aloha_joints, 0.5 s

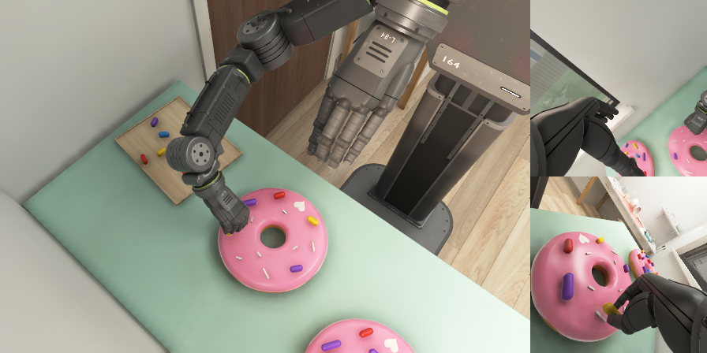R joints 51 41 -54 64 98 -72 -93, 571 -244 887, 19 2 -98, -12 99 0, 2, tips 13 29 104, 13 50 105, 5 38 53, -8 35 47, -18 34 43. L joints 147 -4 -120 73 120 -69 65, 515 -90 1325, 0 0 -100, -100 0 0, 81, tips 13 10 103, 18 -89 104, 3 -90 105, -11 -90 102, -24 -88 86. Torso joints 786. Base. Camera 783 14 1683, -38 -31 -87, -63 77 1
[2.564, -0.064, -2.089, 1.270, 2.096, -1.200, 1.141, 1.00, 0.013, 0.010, 0.103, 0.018, -0.089, 0.104, 0.003, -0.090, 0.105, -0.011, -0.090, 0.102, -0.024, -0.088, 0.086, 0.897, 0.714, -0.941, 1.122, 1.711, -1.257, -1.625, 0.02, 0.013, 0.029, 0.104, 0.013, 0.050, 0.105, 0.005, 0.038, 0.053, -0.008, 0.035, 0.047, -0.018, 0.034, 0.043, 0.786, 0.000, 0.000, 0.000]

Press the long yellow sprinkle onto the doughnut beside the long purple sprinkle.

[2.564, -0.064, -2.089, 1.270, 2.096, -1.200, 1.140, 1.00, 0.013, 0.010, 0.103, 0.018, -0.089, 0.104, 0.003, -0.090, 0.105, -0.011, -0.090, 0.102, -0.024, -0.088, 0.086, 0.882, 0.701, -0.938, 1.079, 1.715, -1.256, -1.673, 0.00, 0.014, 0.042, 0.100, 0.015, 0.039, 0.101, 0.005, 0.037, 0.053, -0.008, 0.035, 0.048, -0.018, 0.034, 0.044, 0.786, 0.000, 0.000, 0.000]
